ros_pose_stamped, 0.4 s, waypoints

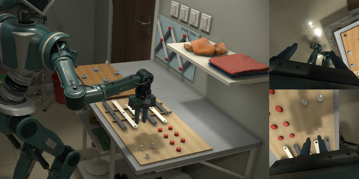R 179 -613 80, 0 1 -100, -91 41 0, 24. L 330 358 253, 0 0 -100, 42 -91 0, 110. Base. Camera -916 -1443 862, 71 57 -42, 65 -76 7
right_pose: {position: {x: 0.1794, y: -0.6132, z: 0.0798}, orientation: {x: -0.541, y: 0.841, z: 0.002, w: 0.003}}
right_gripper: {position: 0.0245}
left_pose: {position: {x: 0.3305, y: 0.3584, z: 0.2532}, orientation: {x: -0.976, y: -0.217, z: -0.001, w: 0.000}}
left_gripper: {position: 0.1100}
base: {forward: 0.0000, left: 0.0000, turn_left: 0.000}

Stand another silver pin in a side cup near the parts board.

right_pose: {position: {x: 0.0908, y: -0.6989, z: 0.0647}, orientation: {x: -0.542, y: 0.841, z: 0.001, w: 0.001}}
left_pose: {position: {x: 0.3306, y: 0.3583, z: 0.2530}, orientation: {x: -0.976, y: -0.217, z: -0.001, w: 0.000}}
base: {forward: -0.0001, left: 0.0000, turn_left: 0.000}
